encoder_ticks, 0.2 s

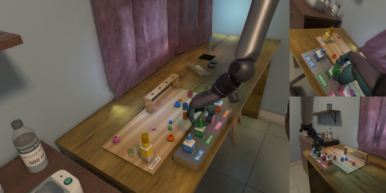R joints 41 57 38 136 7 -33 -55, 401 48 103, 0 0 -100, 92 39 0, 21, tips 15 28 124, 23 63 125, 6 64 125, -10 40 59, -21 40 54. Torso joints 762. Base. Camera 157 647 635, 54 -65 -54, -81 -59 -9
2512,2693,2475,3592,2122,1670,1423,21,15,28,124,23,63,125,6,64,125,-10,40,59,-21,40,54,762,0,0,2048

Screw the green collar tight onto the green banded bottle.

2487,2696,2475,3601,2177,1614,1451,6,15,38,122,23,59,124,6,59,123,-10,41,57,-21,41,53,762,0,0,2048
